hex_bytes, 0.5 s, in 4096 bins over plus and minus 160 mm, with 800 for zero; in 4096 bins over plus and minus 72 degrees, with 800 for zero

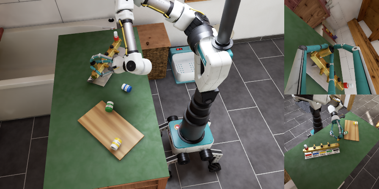R -270 853 825, -89 28 36, 20 -48 85, 26, tips 0 -21 198, 12 7 198, -21 12 199. Base. Camera 1891, -1 81 59, 100 1 0

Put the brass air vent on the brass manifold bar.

78088B85B7AF899802EF8800800800800800800800800800800800800
